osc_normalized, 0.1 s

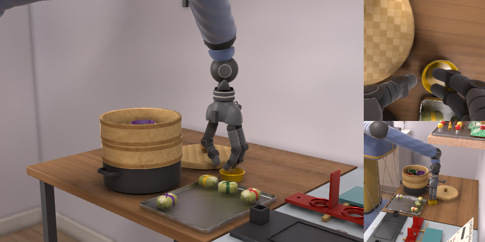R 794 -364 47, 0 0 -100, 21 -98 0, 24, tips 0 -24 176, 15 23 178, -15 22 178. Base. Camera -120 -1376 471, 59 78 -22, 80 -60 -1

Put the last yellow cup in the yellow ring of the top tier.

[0.004, -0.001, -0.031, 0.000, 0.000, 0.000, 0.80, 0.000, 0.000, 0.000, 0.000, 0.000, 0.000, 0.000, 0.000, 0.000, 0.000, 0.000, 0.000]
